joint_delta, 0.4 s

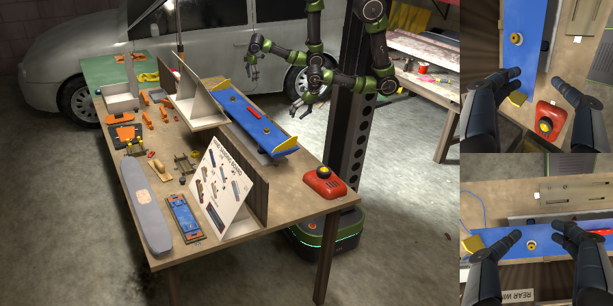R joints 25 -15 127 -33 -94 -126, 322 -398 255, -3 5 -100, -3 100 5, 48, tips 0 -33 145, 12 32 147, -12 32 146. L joints -25 -28 131 15 -109 26, 307 90 223, 48 -18 -86, -88 -6 -47, 48, tips 0 33 146, 12 -32 147, -12 -32 147. Torso joints 837. Base. Camera 1328 1589 1154, -33 -77 -54, -92 40 -1

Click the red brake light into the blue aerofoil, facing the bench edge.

R499500499499500501501t500500500i500500500m500501500 L641437546466480357501t500500500i500499500m500500500 B500500500
